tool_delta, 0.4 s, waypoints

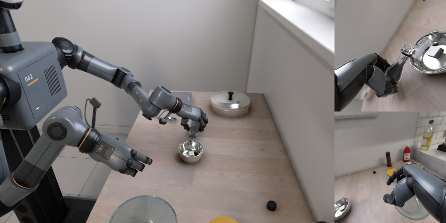R -90 451 513, 48 75 46, 70 -1 -71, 15, tips 16 24 123, 25 69 125, 6 44 75, -13 40 67. L 94 600 874, 18 93 32, -98 14 14, 37, tips 16 -18 124, 26 -70 125, 6 -73 125, -15 -70 121. Camera 660, -2 51 86, 100 4 0

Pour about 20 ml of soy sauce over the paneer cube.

R500499499500500500501t500499500i500500500m500501501r500500499 L502502499500496501486t503467491i498519495m500512496r500503499
